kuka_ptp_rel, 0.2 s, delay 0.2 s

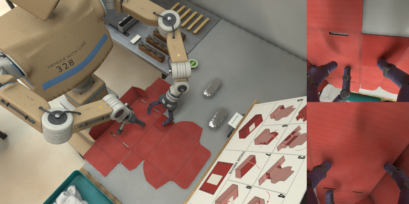R joints 89 0 -112 82 -51 6 -19, 358 16 18, -7 30 -95, -98 -21 0, 97, tips 0 -57 146, 0 57 147. L joints 86 16 -109 61 -51 31 -33, 446 92 33, -16 -50 -85, 98 2 -19, 73, tips 0 43 145, 0 -46 147. Torso joints 475. Base. Camera 736 -281 1070, -30 37 -88, 77 63 -1

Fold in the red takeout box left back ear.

R: PTP_REL {A1 0.02, A2 0.05, A3 0.03, A4 0.24, A5 -0.01, A6 -0.17, A7 0.13}
R: GRIP(82.1)
R: SET_index({index_x 0.0, index_y -1.0, index_z -0.1})
L: PTP_REL {A1 -1.73, A2 11.25, A3 7.74, A4 8.12, A5 1.97, A6 -1.20, A7 4.66}
L: GRIP(78.4)
L: SET_thumb({thumb_x 0.0, thumb_y 1.7, thumb_z 1.4})
